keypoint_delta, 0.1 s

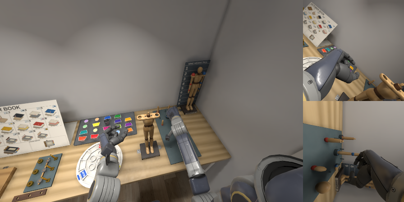R 172 625 532, 55 58 60, -65 -15 74, 13, tips 18 27 107, 17 66 108, 7 44 74, -10 41 66, -22 39 59. L -133 449 293, 44 34 83, 88 0 -47, 17, tips 15 -24 124, 15 -69 126, 6 -43 75, -10 -40 66, -22 -39 60. Base. Camera 1526, 0 69 73, 100 0 0

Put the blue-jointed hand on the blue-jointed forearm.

R518493503487529476485526486t500499500i500500500m500500500r500500500l500500500 L500500500504500498496500502t500500500i500500500m500500500r500500500l500500500 B500500500
